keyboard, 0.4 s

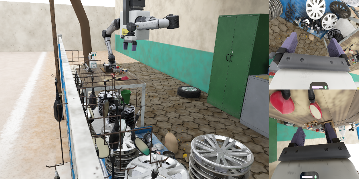R -272 535 2659, 2 80 60, -100 1 1, 62. L -38 188 1720, -7 100 -3, -67 -3 74, 94. Base. Camera 1584, 1 30 95, 100 -2 0

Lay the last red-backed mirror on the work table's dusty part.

esc
